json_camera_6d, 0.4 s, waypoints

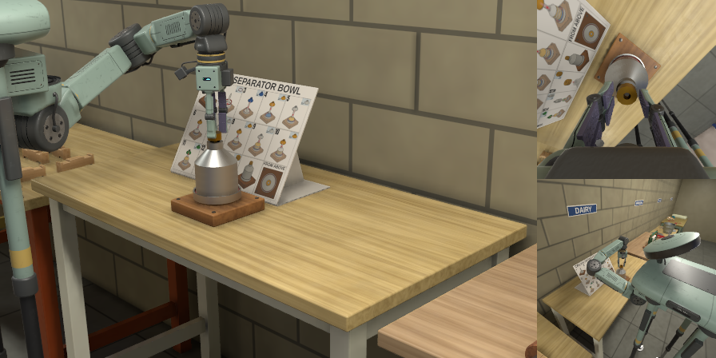R -124 -118 1826, 3 95 30, -21 30 -93, 41. Base. Camera 645, -3 -95 -31
{"arm": {"position": [-0.124, -0.118, 1.826], "rotation": [0.977, 0.039, -0.209, -0.211, 0.300, -0.930], "gripper": 0.041}, "base": [0.000, 0.000, 0.000]}

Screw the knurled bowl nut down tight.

{"arm": {"position": [-0.124, -0.119, 1.825], "rotation": [0.795, -0.206, 0.571, 0.607, 0.225, -0.762], "gripper": 0.041}, "base": [0.000, 0.000, 0.000]}
